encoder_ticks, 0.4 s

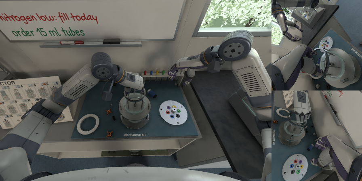R joints 48 50 -25 120 79 -91 0, 478 -203 1094, 0 -1 -100, 63 78 0, 45, tips 15 17 124, 21 77 125, 4 77 125, -12 77 122, -27 79 109. L joints 53 28 -49 121 68 -81 -19, 447 1 1035, 23 -4 -97, -1 100 -4, 52, tips 17 1 126, 16 -89 128, 6 -43 74, -10 -40 66, -21 -39 59. Torso joints 731. Base. Head 0 50. Camera 127 0 1438, 64 0 -77, 0 -100 0
2596,2613,1768,3415,2947,1007,2054,45,15,17,124,21,77,125,4,77,125,-12,77,122,-27,79,109,2651,2366,1493,3420,2823,1123,1829,52,17,1,126,16,-89,128,6,-43,74,-10,-40,66,-21,-39,59,731,0,0,2048,2048,2618

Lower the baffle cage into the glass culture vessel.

2596,2613,1768,3415,2947,1007,2054,45,15,17,124,21,77,126,4,77,125,-12,78,122,-27,79,109,2580,2383,1459,3406,2763,1186,1796,96,17,36,111,16,-134,106,6,-43,74,-10,-40,66,-21,-39,60,731,0,0,2048,2047,2617
